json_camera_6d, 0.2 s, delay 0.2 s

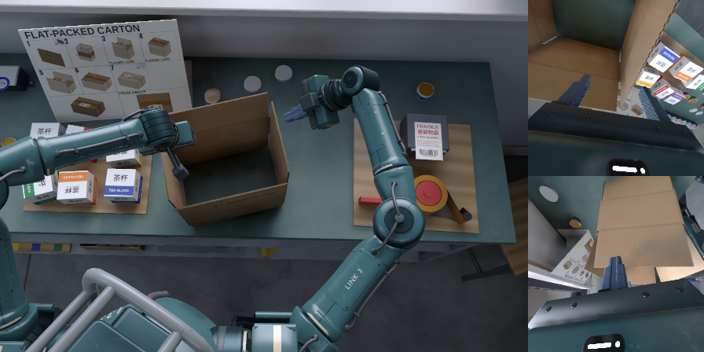R 63 -140 1051, -64 23 73, 22 97 -12, 0. L -215 -72 1025, -7 7 99, -97 22 -9, 87. Base. Camera 1265, 0 -30 -95
{"right": {"position": [0.063, -0.140, 1.051], "rotation": [0.736, -0.087, 0.671, 0.220, 0.969, -0.116], "gripper": 0.000}, "left": {"position": [-0.215, -0.072, 1.025], "rotation": [0.229, 0.972, -0.055, -0.971, 0.224, -0.088], "gripper": 0.087}, "base": [0.000, 0.000, 0.000]}

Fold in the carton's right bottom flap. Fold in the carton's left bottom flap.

{"right": {"position": [0.050, -0.130, 1.072], "rotation": [0.734, -0.094, 0.673, 0.229, 0.967, -0.115], "gripper": 0.000}, "left": {"position": [-0.202, -0.067, 1.041], "rotation": [0.237, 0.970, -0.053, -0.969, 0.232, -0.090], "gripper": 0.110}, "base": [0.000, 0.000, 0.000]}
